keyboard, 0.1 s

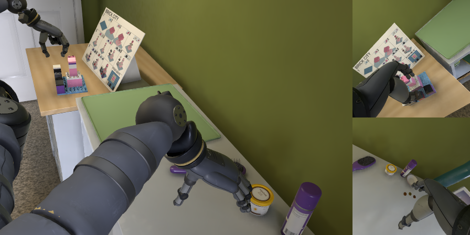R 101 441 391, 0 100 0, 99 0 15, 96, tips 15 -12 123, 21 106 124, 4 106 125, -13 107 122, -28 104 102. L -448 508 1158, 1 100 0, -92 1 -39, 42, tips 15 -19 124, 23 -75 126, 6 -76 125, -10 -40 66, -22 -39 59. Base. Camera 1492, 5 56 83, 100 -9 0

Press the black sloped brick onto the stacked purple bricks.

L> r11 s12 z21
